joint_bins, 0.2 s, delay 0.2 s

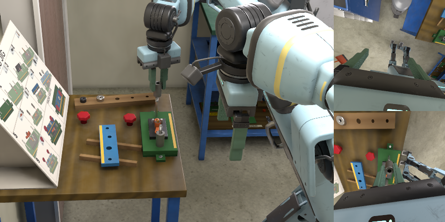R joints 130 67 -97 133 -83 90 135, 370 -281 129, 0 0 -100, -94 -34 0, 21. L joints 13 129 56 129 -38 90 -117, 285 230 335, 0 0 -100, 0 -100 0, 110. Torso joints 409. Base. Camera 486 960 876, -10 -83 -56, -100 9 5

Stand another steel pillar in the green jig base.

126 128 127 128 125 126 128 0 128 128 128 128 128 128 128 255 128 128 128 128
